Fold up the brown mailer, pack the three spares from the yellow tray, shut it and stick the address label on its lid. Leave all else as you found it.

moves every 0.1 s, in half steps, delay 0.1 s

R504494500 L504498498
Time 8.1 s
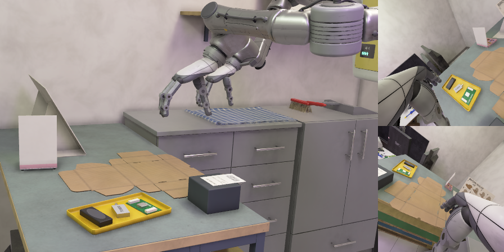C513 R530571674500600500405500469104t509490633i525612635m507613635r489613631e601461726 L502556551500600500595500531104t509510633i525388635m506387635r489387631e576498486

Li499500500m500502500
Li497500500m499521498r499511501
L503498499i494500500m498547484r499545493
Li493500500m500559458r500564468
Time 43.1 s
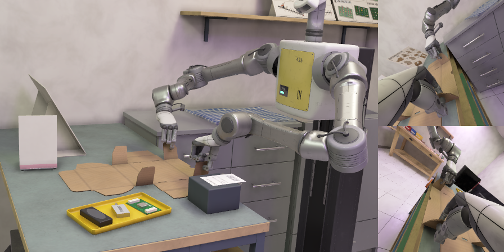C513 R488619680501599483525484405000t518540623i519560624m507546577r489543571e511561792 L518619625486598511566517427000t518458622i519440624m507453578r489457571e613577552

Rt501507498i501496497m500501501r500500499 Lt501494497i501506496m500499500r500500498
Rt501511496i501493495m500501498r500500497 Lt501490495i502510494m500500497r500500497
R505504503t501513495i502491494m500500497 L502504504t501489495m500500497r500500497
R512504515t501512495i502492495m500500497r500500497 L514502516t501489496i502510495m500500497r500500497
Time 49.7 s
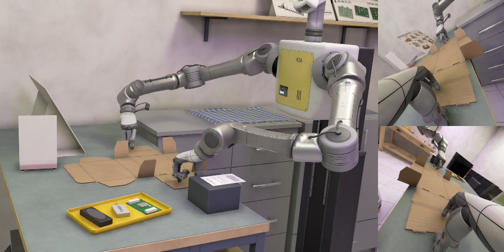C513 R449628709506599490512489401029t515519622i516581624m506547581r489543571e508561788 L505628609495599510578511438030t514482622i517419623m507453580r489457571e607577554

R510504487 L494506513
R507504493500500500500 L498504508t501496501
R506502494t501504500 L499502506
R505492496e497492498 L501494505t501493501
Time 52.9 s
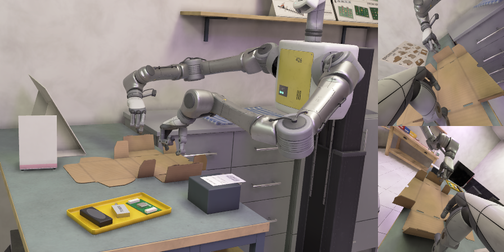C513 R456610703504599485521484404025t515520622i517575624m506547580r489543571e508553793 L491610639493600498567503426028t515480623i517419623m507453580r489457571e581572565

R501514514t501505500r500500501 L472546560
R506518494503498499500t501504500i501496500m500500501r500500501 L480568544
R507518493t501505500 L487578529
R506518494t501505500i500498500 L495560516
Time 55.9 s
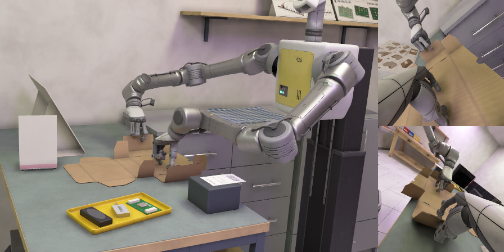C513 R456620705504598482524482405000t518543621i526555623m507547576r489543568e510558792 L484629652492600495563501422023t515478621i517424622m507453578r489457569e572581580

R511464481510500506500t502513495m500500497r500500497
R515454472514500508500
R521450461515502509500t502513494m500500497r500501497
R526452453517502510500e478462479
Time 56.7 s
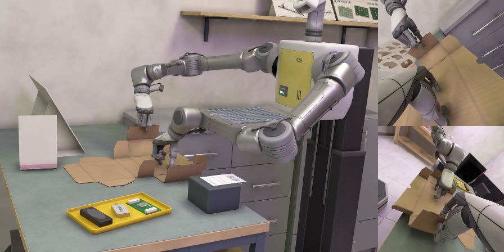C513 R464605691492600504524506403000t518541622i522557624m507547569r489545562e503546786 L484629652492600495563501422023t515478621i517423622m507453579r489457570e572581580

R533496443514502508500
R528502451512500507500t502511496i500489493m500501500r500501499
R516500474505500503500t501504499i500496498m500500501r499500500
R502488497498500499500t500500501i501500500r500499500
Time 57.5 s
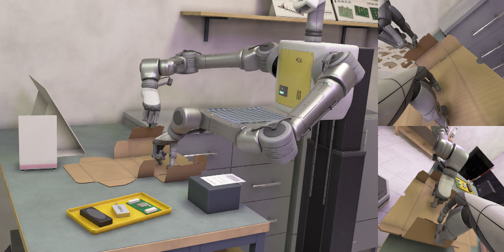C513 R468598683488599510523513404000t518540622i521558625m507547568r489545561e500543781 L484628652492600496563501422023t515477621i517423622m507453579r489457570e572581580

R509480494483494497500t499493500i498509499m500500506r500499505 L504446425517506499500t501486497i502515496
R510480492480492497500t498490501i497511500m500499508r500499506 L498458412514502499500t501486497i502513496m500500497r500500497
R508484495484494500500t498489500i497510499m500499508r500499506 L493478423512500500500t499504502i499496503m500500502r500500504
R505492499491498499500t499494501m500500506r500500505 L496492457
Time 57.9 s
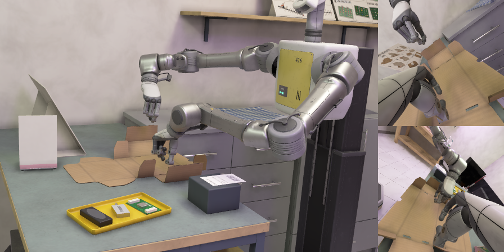C513 R469592681489599496528499404010t517532622i519568624m507547575r489544567e503543786 L484620636493599507560510421001t518462619i519437619m507453576r489456567e578574568

R503498499t500498500 Lr500500504
Rt500501500i499501500r500500502 Lm500500502
R503496499 L502498497500500500500i500499500m500500502
R505494499497498501500m500500501 L500498481502500501500
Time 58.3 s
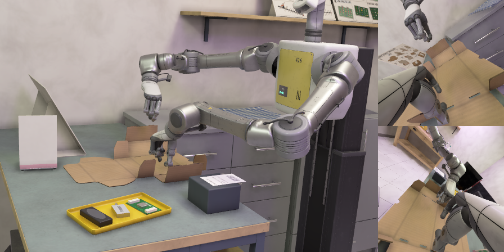C513 R469592681489599493528496404016t516528622i518573623m507547579r489544571e503544786 L484619634493599509560511421015t516471622i518428624m507453579r489457571e579573567

R505492499496498500500 L496496467504500500500
R505494499494498499500 L495496462
R504494498494498499500 L495496466503500499500
L498498480
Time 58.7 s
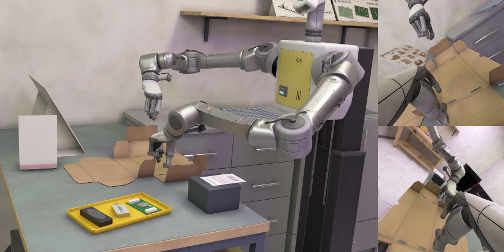C513 R470591681490599490529494405015t516528622i518573624m507547580r489544571e503544787 L483619628493599511560513421015t516472623i518427624m507453580r489457571e580572566

hold
hold
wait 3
R504500500
hold
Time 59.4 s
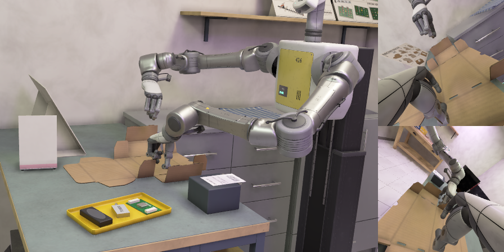C513 R470590680490599489530492405015t516528622i518573624m507547580r489544571e503544787 L482619626493599512560513421015t516472623i518427624m507453580r489457571e580571565

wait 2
Ri500501501
Rt499496505i499507506
Rt496485511i498520511
Rt494470512i499529511
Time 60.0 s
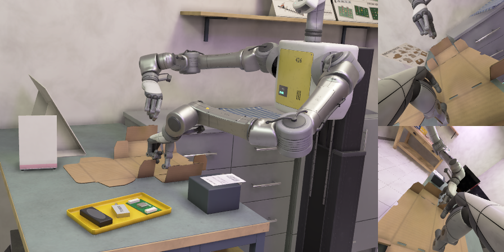C513 R470591680490599489530492405020t515526625i517577628m507547580r489544571e504544788 L482619626493599512560513421015t516472623i518427624m507453580r489457571e580571565

Rt494467506i500530504
hold
Ri500509498
Rt499496499i500503499
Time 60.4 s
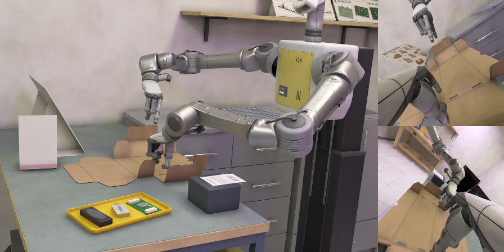C513 R470591680490599489530492405071t509492634i516611634m507547580r489544571e504544788 L482619626493599512560513421015t516472623i518427624m507453580r489457571e580572565

hold
hold
R509508485501498503500t500504500i500493501
R515520467502498504500t501508501i500489502
R518526459502498504500t502510501i500487501
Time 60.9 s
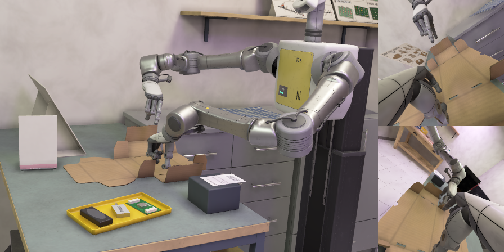C513 R471592678490599489531493405069t509492633i516608635m507547580r489544571e503545787 L482619626493599512560513421015t516472623i518427624m507453580r489457571e580572565

R517526461501498505500t502510500i500489500
R516530465501498505500t502510500i500490500
R514532469503496507500t502510500i500490500
R514534473t502510500i500495500
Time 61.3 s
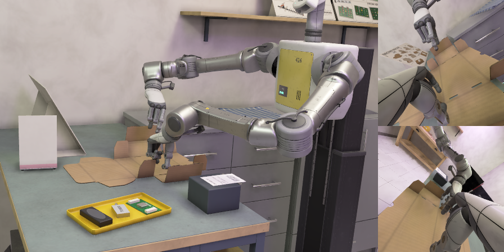C513 R473598671487599491532495405049t511505634i516593636m507547580r489544571e501549781 L482619626493599512560513421015t516472623i518427624m507453580r489457571e580571565

R513534475t501504500i500496500
R514540478t500503500i500498500
R510540480
R509542485t500508499i501492499m500500498r500500499
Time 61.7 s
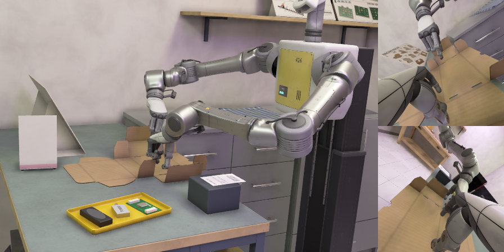C513 R476608665486599491533497406039t512512634i516588636m507547580r489544571e501556775 L482619626493599512560513421015t516472623i518427624m507453580r489457571e580572565

R508544491t500501500i500499500m499500500r500500501
R507546493t500501500i500498500r500500501
R506544494i500504500m500500501r500500501
R505548496i500502500
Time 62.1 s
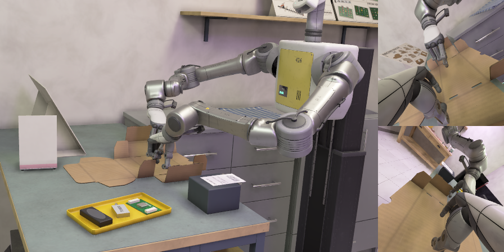C513 R476616663486599491533497406035t513515634i516585635m506547580r489543572e502560773 L482619626493599512560513421015t516472623i518427624m507453580r489457571e580572565

R503546499
R502536501
R503524502
R503518499e500504493
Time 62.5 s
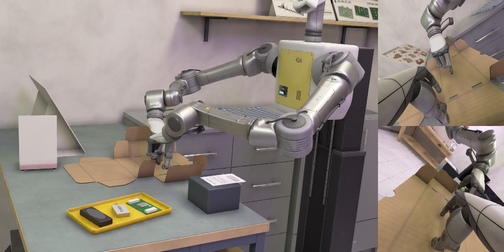C513 R477625663486599491533496406036t513515634i516587635m507547580r489543572e503565772 L482619626493599512560513421015t516472623i518427624m507453580r489457571e580572565

R502520501
R502520501500500500500
hold
hold
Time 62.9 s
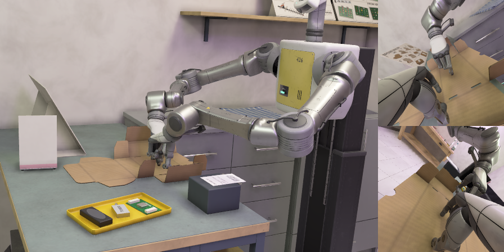C513 R477625663484598492533498406037t513513634i516587635m507547580r489543572e503565771 L483619626493599512560513421015t516472623i518427624m507453580r489457571e580572566

R501520503
Rt500502501i500501500 L498500499
L485500491
L467502482
L455502477
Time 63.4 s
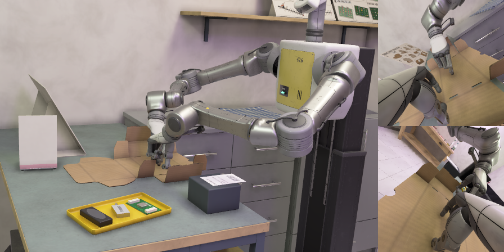C513 R477625663484598493533498406037t513514634i516587635m507547580r489543572e503565771 L480619625493599512560514421015t516472623i518427624m507453580r489457571e577571567

Rt500502500i500497500r500500499 L456502476
Rt500507500i500492500m500500498r500500497 L458500477502498501500
Rt501511499i501488499m500500496 L460502478
Rt500512499i501488499r500500497 L475502487
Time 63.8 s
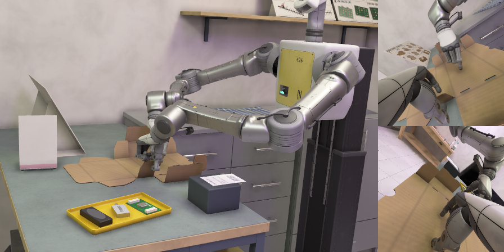C513 R477625663484598493533498406036t513514634i516585635m507547579r489544570e503565771 L471620620493599513560514421015t516472623i518427624m507453580r489457571e571569571

Rt500511499i501493499m500500497r500500497
Rt500508500i501500500m500500497r500500497 L500500500
Rt500505500i500503500m500500497r500500497 Lt500498500i500502500
Rt500503500i500504501m500500497r500501497 Lt501494500i500505500
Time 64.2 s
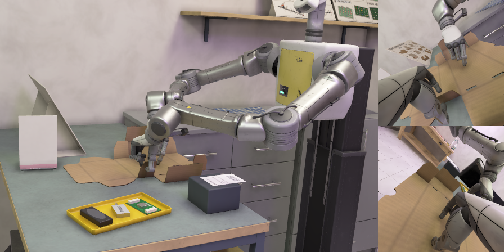C513 R477625663484598493533498406031t513516633i517578635m507547575r489544567e503565771 L469620619493599513560514421015t516472623i518427624m507453580r489457571e571569572

Rt500502500i500505501r500501499
Ri500506501m500500501r500501501 Lt501494500i501505500
Rt500501501m500500502r500500502 Lt501494500i501505500
Ri500507501m500500503r500499503 Lt501494500i501505500
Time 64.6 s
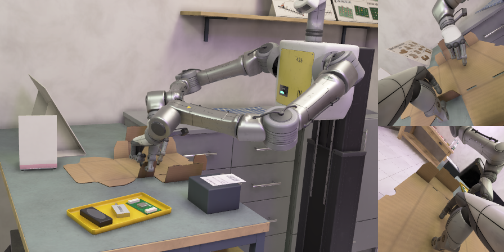C513 R477625663484598493533498406031t513515633i517578635m507547573r489545565e503565771 L469620619493599513560514421007t517466623i518432624m507453580r489457571e571569572

Rm500500503 Lt501494500i500505500
Rt500501500m500500503r500500502 Lt501494500i500505500
Ri500505500r500500502 Lt501494500i500505500
Rt500501500 Lt501495500i501506500
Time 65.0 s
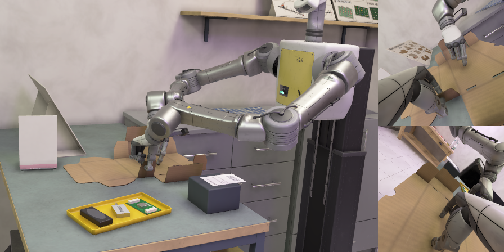C513 R477625663484598493533498406033t513515634i517581635m507547577r489544568e503565771 L469620619493599513560514422000t518458623i519438624m507453580r489457571e571569572

Rm500500501 Lt500499500i501506500
Rr500500501 Lt501493497i502507496m500500499r500500499
Rm500500501 Lt502486493i503513491m500500496r500500497
Lt502479489i503517487
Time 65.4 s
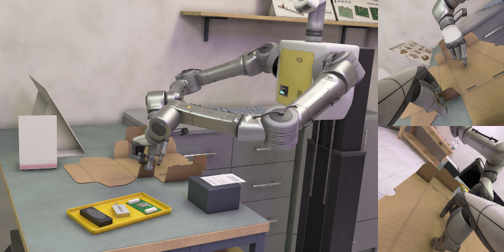C513 R477625663484598493533498406034t513515633i517582635m507547578r489544569e503565771 L469620619493599513560514422000t518457623i520441625m507453580r489457571e571569572

Lt502481491i502517489m500500497r500500497
Lt502481491i500518489m500500497r500500497
L504496500499500502500t502482491i502518489m500500497r500500497
L511490505495500509500t503481491m500500497r500500497
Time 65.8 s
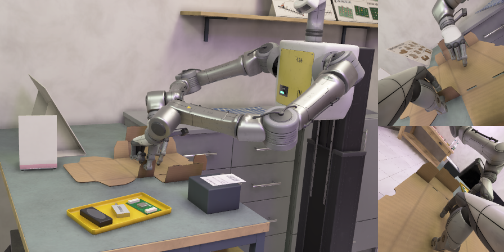C513 R477625663484598493533498406034t513515633i517583635m507547578r489544570e503565771 L469620619493599513560515421000t519455622i520441624m507453576r489457567e571569572

L522484511492500514500t502482491m500500497r500499497
L527482517490500517500t502482491m500500497r500499497
L530484520489500519500t503481491m500500497r500499497
L533486523489500519500t502482491m500500497
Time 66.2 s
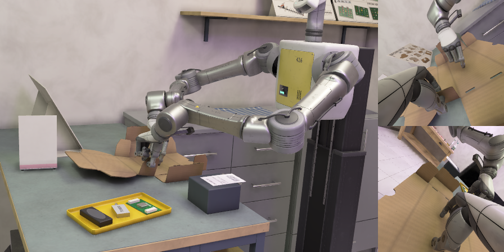C513 R477625663484598493533498406034t513515633i517583635m507547578r489544570e503565771 L472618621484598508559516421000t519454622i519441624m507453572r489456563e576570568

L534490525489500519500t502482491m500499497r500499498
L534496525489500519500t502482491
L535504526490500520500t502482491m500499499r500498499
L535510526490500520500t502482491
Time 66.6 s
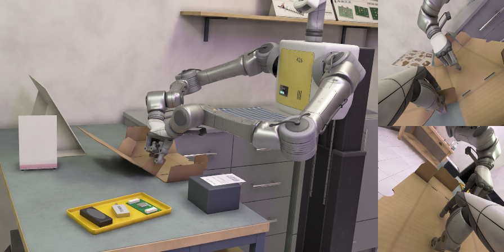C513 R477625663484598493533498406034t513515633i517583635m507547578r489544570e503565771 L477615624471596499557517419000t519454622i519441624m507452568r489455561e583575565

L534514525491500518500t502482491
L529520525490502517500t502482491
L526524523491502515500t502482491
L522526521491500515500t502481491
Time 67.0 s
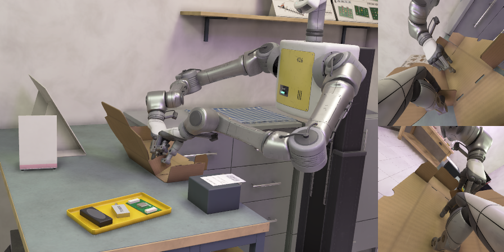C513 R477625663484598493533498406034t513515633i517583635m507547578r489544570e503565771 L483617628458590492554519418000t519455622i519441624m507452568r489453560e591583566

L520528517493500515500t503481491
L517528515494500513500t503481491
L512524512494500510500t503481491
L506516509t503481491
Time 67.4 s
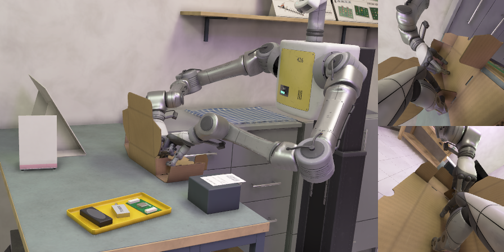C513 R477625663484598493533498406034t513515633i517583635m507547578r489544570e503565771 L487620631448585487553520417000t519455622i519441624m507452568r489453560e597591569

Lt503481491
L500510504501502498500t503481491
Lt503481491
Lt503481491
L499500502500500500500t503481491
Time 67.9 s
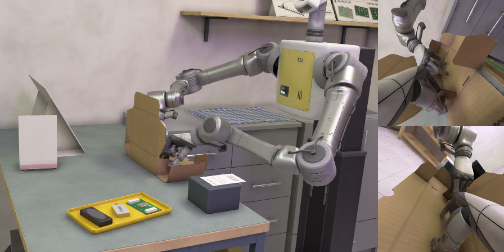C513 R477625663484598493533498406034t513515633i517583635m507547578r489544570e503565771 L488621632446583486552519417000t519455622i519441624m507452568r489453560e598593570

Lt503481491
Lt503481490
Lt503481490
Lt503481490
L500500500500500500500t503481490
Lt503481490
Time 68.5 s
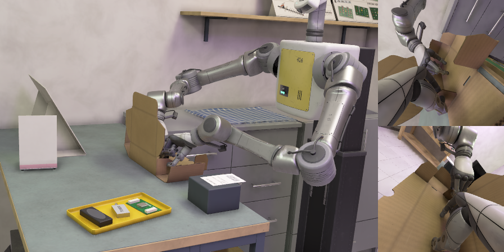C513 R477625663484598493533498406034t513515633i517583635m507547578r489544570e503565771 L488620632446583485552519417000t519455622i519441624m507452568r489453560e598593570

Lt503481490
Lt503481490
Lt502483492i503516491
Lt501492497i502508497
Lt500501500i499500500
Li499499500
